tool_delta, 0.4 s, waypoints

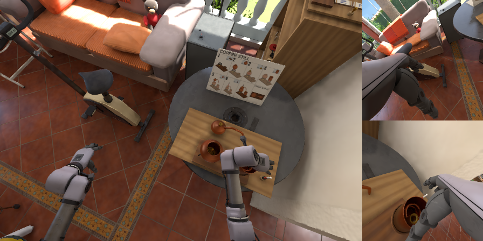R 350 782 93, 1 100 0, 100 -1 -8, 96, tips 15 -27 116, 27 117 119, 5 119 117, -17 118 114, -42 112 96. L -420 792 102, 0 100 0, 5 0 -100, 96, tips 15 12 123, 26 -105 124, 5 -106 125, -16 -106 122, -40 -102 103. Base. Camera 1777, 0 93 36, 100 0 0

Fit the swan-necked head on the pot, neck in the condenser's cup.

R556493517501501448500t500490491i501512488m500511491r499512490l497511489 L500500500 B500500500
